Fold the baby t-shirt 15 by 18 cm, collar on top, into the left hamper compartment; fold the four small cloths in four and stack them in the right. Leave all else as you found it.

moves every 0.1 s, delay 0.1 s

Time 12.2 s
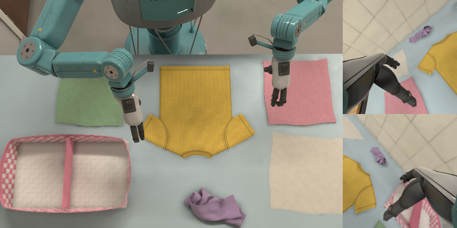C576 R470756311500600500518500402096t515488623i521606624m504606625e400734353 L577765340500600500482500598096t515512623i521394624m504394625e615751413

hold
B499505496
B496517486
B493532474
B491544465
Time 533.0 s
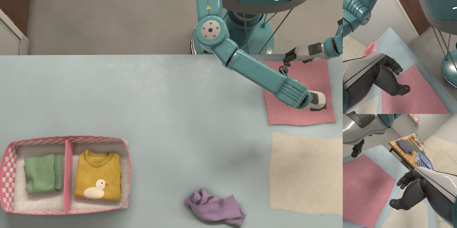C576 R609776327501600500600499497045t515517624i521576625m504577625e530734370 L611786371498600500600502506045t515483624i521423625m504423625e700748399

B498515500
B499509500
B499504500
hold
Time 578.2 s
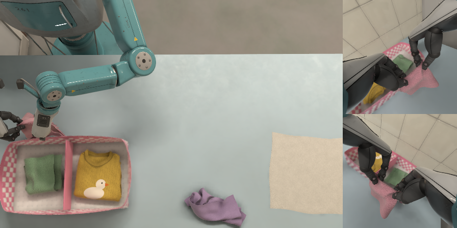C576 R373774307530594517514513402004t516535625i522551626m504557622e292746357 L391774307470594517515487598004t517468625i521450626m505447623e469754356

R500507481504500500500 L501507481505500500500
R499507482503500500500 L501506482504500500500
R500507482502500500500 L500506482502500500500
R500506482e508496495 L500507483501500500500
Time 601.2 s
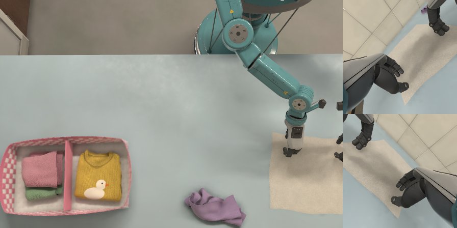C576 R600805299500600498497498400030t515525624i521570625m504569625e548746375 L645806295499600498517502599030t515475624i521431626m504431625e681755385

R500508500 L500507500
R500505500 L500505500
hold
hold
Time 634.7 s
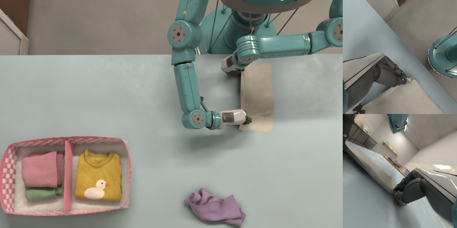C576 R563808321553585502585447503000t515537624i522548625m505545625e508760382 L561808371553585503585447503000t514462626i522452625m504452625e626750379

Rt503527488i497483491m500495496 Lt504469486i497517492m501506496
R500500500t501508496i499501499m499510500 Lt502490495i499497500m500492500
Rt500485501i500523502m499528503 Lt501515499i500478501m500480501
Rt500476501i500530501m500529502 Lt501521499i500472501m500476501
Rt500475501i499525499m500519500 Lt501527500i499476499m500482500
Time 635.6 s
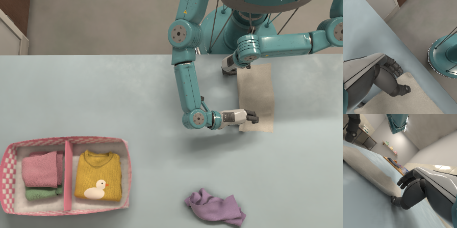C576 R563806321553585502585447503041t516523623i521579625m504578625e508759382 L561806371553585502585447503043t515485624i521427623m504427624e626750379

Rt499481501i500499500 L500504499500500499500i500486501m499487501
Rt499482501 Li501486501m499488502
R497505500t499482501 L499504499i501486501m499488502
R497505500t499482501 L499504499i501486502m499489503
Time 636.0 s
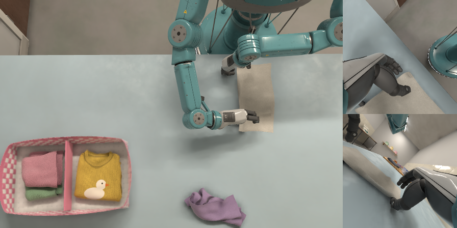C576 R564806321553585502585447503045t516519623i521578625m504578625e508759382 L561806371553585502585447503047t515485624i521424624m504423623e626750379

R497504501 L499503500i500486502m500489503
R497504501t498483501 L499503500
R496503501t498483501 L497502500i500486500
R495501500 L497500500m500493502e496495499
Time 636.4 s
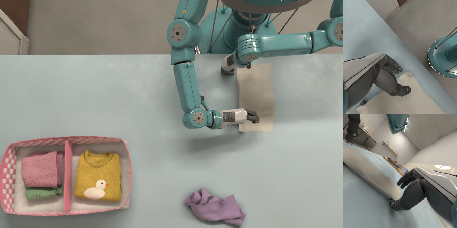C576 R563805321553585502585447503049t515515624i521578625m504578625e507759382 L561805371553585502585447504050t515485624i521421626m504419625e626749379

R495500500e494497500 L497498499
R495497501t499488499 L499495499500499501500i501492500m500497501
R496494502501502502500t500492499 L501492498500498503500i501496500m499500500
R497489502501504505500t500497499 L503488497499496505500i500504500m500506499
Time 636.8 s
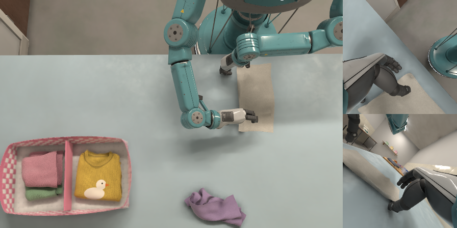C576 R561803321553585502585447503058t514506625i521578625m504578625e504758383 L560804371552585503585448504058t515485624i521411626m504413627e626748378

R498485503501506508500t501508500 L504485497499494508500i500510500m500508499e521491491
R498484503501507509500t501512500 L505484497499492511500i499510500m501506499e526489490
R498485503501508509500t501511500 L505484496499491512500e528492492
R499486503501507508500 L505487497499493510500e524495495
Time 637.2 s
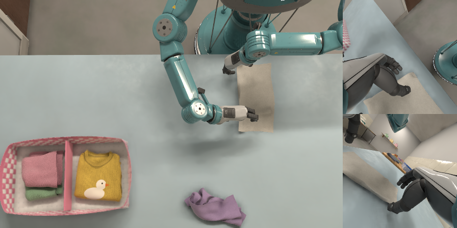C576 R560798322543590500590457495055t515508624i521578625m504578625e494756386 L561798370542591505590458512051t515485624i521419626m504420626e634745375

R499490503501505506500t500503500 L504491498500495507500e517498497
R499494501500503503500t500502500 L502495498500497504500
L501498499500498502500
hold
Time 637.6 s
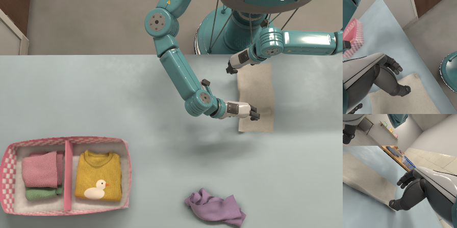C576 R559794323535594497593465487048t515515624i521578625m504578625e489752388 L562794369530595507593469520049t515485624i521421626m504421626e642744373

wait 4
L500501500
hold
hold
hold
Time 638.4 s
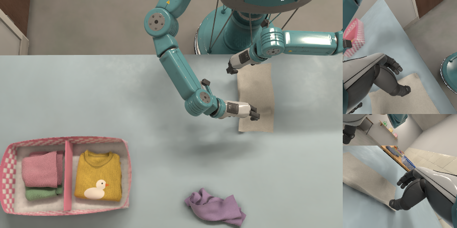C576 R559794323535594497593465487048t515515624i521578625m504578625e489752388 L562794369530595508593469520049t515485624i521421626m504421626e642744373

R500500501501501501500 L502500499500499501500
R501500502501503501500 L505500498500497502500
R501499503502506502500 L509499496500495503500
R501499504503509502500 L513498494501493503500
R502498504503512503500 L516498493501490504500
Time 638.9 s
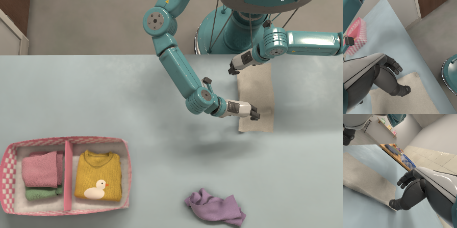C576 R559794324533595497593468480048t515515624i521578625m504578625e486751389 L565793368527596509593472525049t515485624i521421626m504421626e647745373

R502498506504513503500 L519498491500488506500
R502497507505515503500 L521498490500487507500
R503497507505516503500e487485505 L522498489501486506500
R503497508505517503500 L522498489501485506500
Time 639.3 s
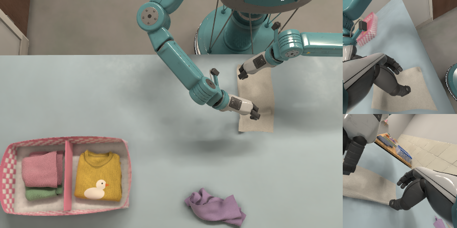C576 R560793326527596497588474460048t515515624i521578625m504578625e481747391 L573793364516598514589480542049t515485624i521421626m504421626e660747375

R502497509505517503500 L522498488500485507500
R503498509506517502500 L520498489500485507500
R503498509506517501500 L518498489501484506500
R502499509505516501500 L515500489501485505500
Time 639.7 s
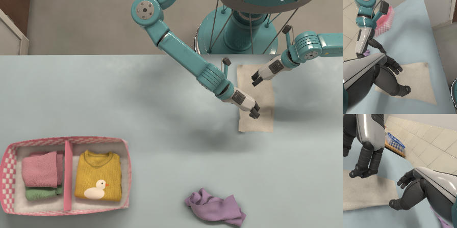C576 R561792330523597498576481437048t515515624i521578625m504578625e477742393 L581792359503599517579488561049t515485624i521421626m504421626e671750379

R501499508504515501500 L511500489500486505500
R501501508504515501500 L508501490500487504500
R501502510504515501500 L506502490500486504500
R501504511504516500500 L506504490499485503500e506504504
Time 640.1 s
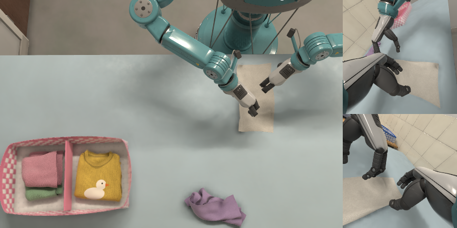C576 R562792333521598499562486423048t515515624i521578625m504578625e477742394 L585792355493598517567492574049t515485624i521421626m504421626e675752381

R501505512504516500500 L505505490498485503500
R501507513504516500500 L505507489497484503500
R501508512504516500500 L505508489497484503500
R501510512504515500500 L504509490497484502500
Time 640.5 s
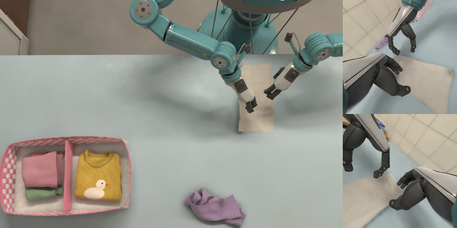C576 R562794339521598499539491409048t515515624i521578625m504578625e477747395 L587794350484598511546497589049t515485624i521421626m504421626e677756384

R501510512504514500500e504508500 L503510491498485502500
R501510511503512500500e505507499 L502511492498487502500
R501510509502510501500 L503511493498490501500
R501510506502508501500 L502510495498493500500
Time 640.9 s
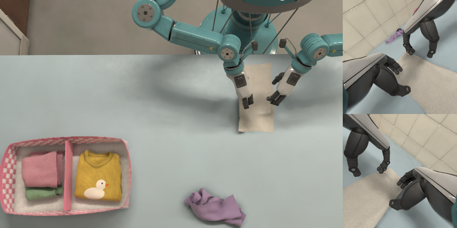C576 R562798344521598500521496402048t515515624i521578625m504578625e479751395 L588798346479598504526501596049t515485624i521421626m504421626e676760386

R501510504501505500500 L500510498499495500500
R502511502 L499511499
R502512501 L499512500
R502512500 L498512500
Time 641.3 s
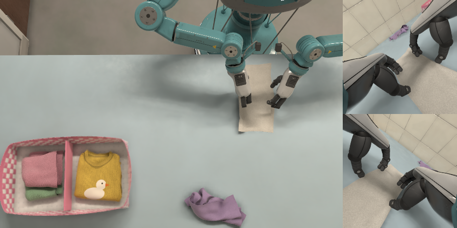C576 R563803345521598500515497401048t515515624i521578625m504578625e480754396 L588803345479598502521502598049t515485624i521421626m504421626e674763387

R503512500 L497511500499500500500
R503510500 L497510500
R502507500 L498507500
L499504500
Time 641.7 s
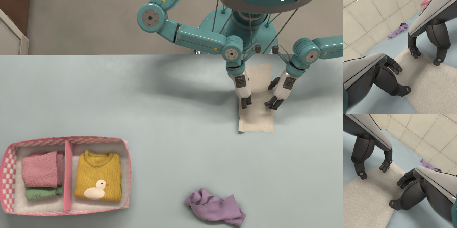C576 R564807345520598500515497401048t515515624i521578625m504578625e482756396 L587807345479598501520503598049t515485624i521421626m504421626e673765388

R500501500 L499501500
hold
hold
hold
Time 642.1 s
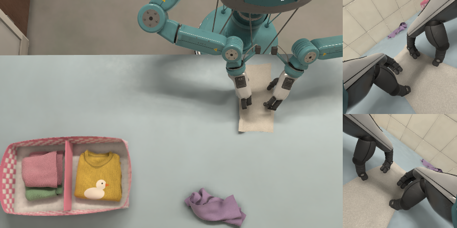C576 R564808345521598500515497401048t515515624i521578625m504578625e482757396 L587808345479598501521503598049t515485624i521421626m504421626e673765388

hold
hold
L500499500
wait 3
R500501500 L500501500
R500502500 L500502500
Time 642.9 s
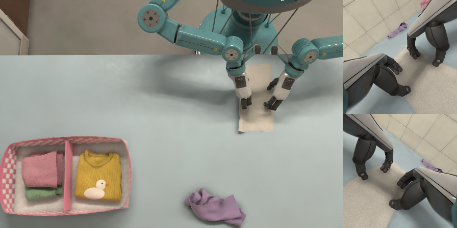C576 R564808345520598500515497401048t515515624i521578625m504578625e482757396 L587808345479598501521503598049t515485624i521421626m504421626e673765388

R501504500 L500503500
R501504500 L499503500
R501504501 L499504500i500501500m500501500
R501504501501500500500 Lt500496500i500504500m500502500
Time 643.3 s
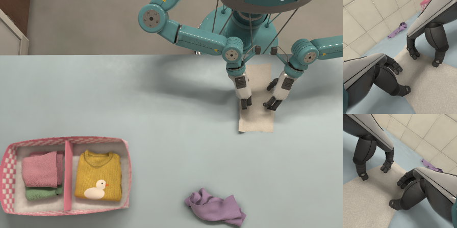C576 R564809345521598499515496401048t515515624i521578625m504578625e482757396 L587808344479598501521503598049t515485624i521421626m504422625e673766388

R500505501 Lt501492499i500506499m500503499
Lt501491499i500506499m500504499
Lt500494500
Rm500501501 Lt500498500m500503500
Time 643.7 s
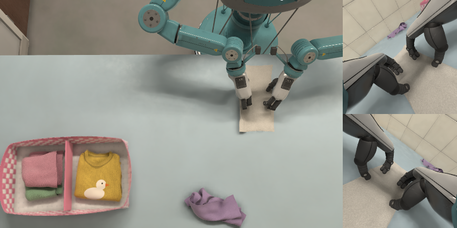C576 R565809345521598500515497401048t515515624i521578625m504578625e482757396 L586809345479598501521503598036t516478624i521428625m505425624e673766388

R500504501 L501504500t499500500m500502501
Lt499501500
hold
Rm500501501 Li500500501
Rt500499501 Lt499501501
Lt499501500
Lm500501501
Rt500505500i500495500m500495500 Lt500494499i500505499m500504500
Lt501483496i500512497m500508499
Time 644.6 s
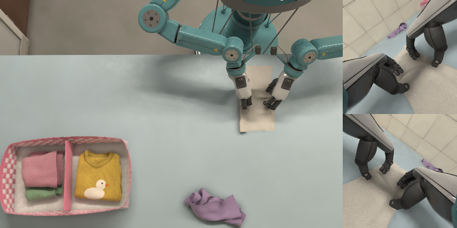C576 R565809345521598500515497401047t515516625i521578625m504578625e482757396 L586809344479598501521504598036t516478624i521428626m505427625e673766388

R500505501500500500500t500505499i500495500m500495500 Lt502473492i500518495m500510497
R500504500t500506499i500495500m500495500 L501503500500500500500t502474491i500517494m500510497
R499504501500501500500t500505500i500495500m500496500 L500503500i500512496m500508498
R499504501i500495500m500496500 Lt501488495i499510497m500507499
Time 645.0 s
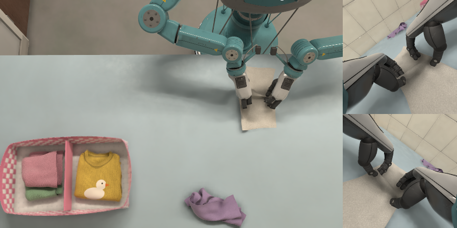C576 R565809345521598499515496401037t515520624i521572625m504573625e482757396 L587809345479598501521504598002t517457619i521443622m505437622e673766389

R499504501500500500500t500503500i500495500m500496500 L500503500500499500500t501488495m500505500
R500505500t500504500i500495500m500496501 L500503500t501486495i499512496m500505500
Rt500505500i500495500m500496501 L500504501500500500500t501485494i500513495m500505499
R499505501499501500500i500495500m500496500 Lt501484493i500515495m500506499
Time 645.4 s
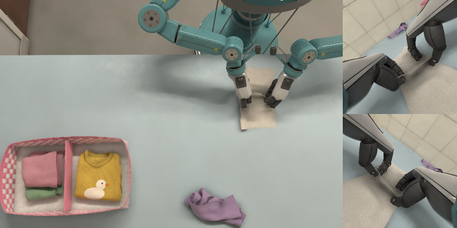C576 R565809345521598499515496401028t515524624i521566625m504568625e482758397 L586809344479598500520505598000t517457619i520443623m505442622e673766389

Rt500505500i500495500m500496500 L501504500500500500500t501484493i500516494m500506499
R499505501t500505500i500495500m500496500 L501504500
Ri500495500m500496500 Lt501482492i499517494m500505499
Rt499504500i500495500m500496500 L501505501
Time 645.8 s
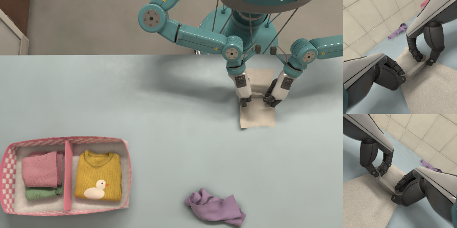C576 R565809345521598497514494401016t516530624i521559625m505563625e482758397 L586809344478598499520506598000t518456620i522443624m505446622e673767389

Rt499505500i500495500m500496501 Lt501481491i497517493m500505498
Rt499505500i500494500m499496501 Lt501480491i497518492m500506498
Rt499505500i500494500m499498501
Rt500507500i500493499m500501500 L501505500
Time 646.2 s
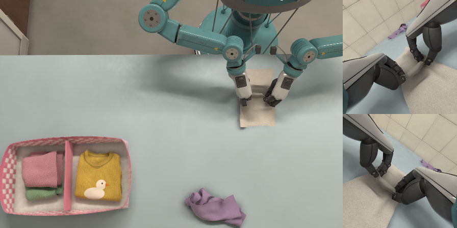C576 R565809345521598497514494401009t516533625i521554626m505560625e482758397 L586809345478598499520506598000t517456621i521443625m504447622e673767389

R498505501t500507499i500494498 Lt500480490
Rt500504499i500497499m500499500 Lt500479490
Rt500515495i498489496m500494499 Lm500505498
Rt502526490i497482492m500490497
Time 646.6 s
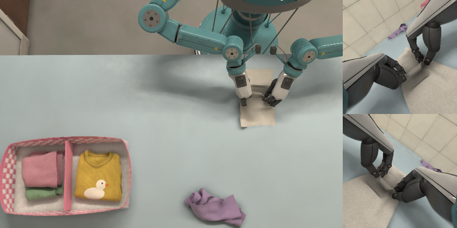C576 R565809345521598497514494401005t516535625i522551626m504560625e482758397 L586809345478598499520506598000t519456621i525443625m504448623e673767389

Rt503533484i497477488m500488495 Li494519492
Lm500506498
Rt503532484i497477488
L502505500i503522491
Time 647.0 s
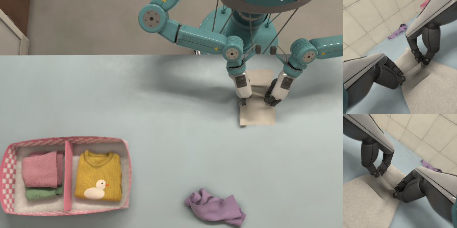C576 R565809345522598497514494401001t515538625i521551626m504555624e482758397 L586809345478598499521506598000t517455621i516442625m504450622e673767389

L502505500500499499500t502479490
Ri497476488
L502504500
R498502500t504531485 L502503500m501505498
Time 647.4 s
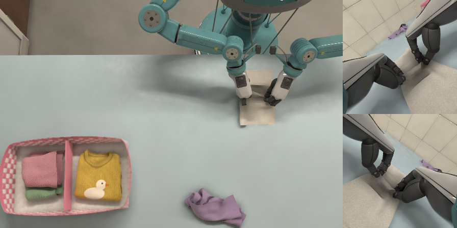C576 R565809345522598497514494401001t516538625i522551626m504555624e482758397 L586809345478598498520506598000t518455621i518442625m504450623e673767389

R498499500 L502500500501500500500t501478489i502523490
R498494500500500500500 L502495500
R498489499500500499500t503532485 L502490500
R499486499t503528487i497479490m501494497 L501486500500500501500
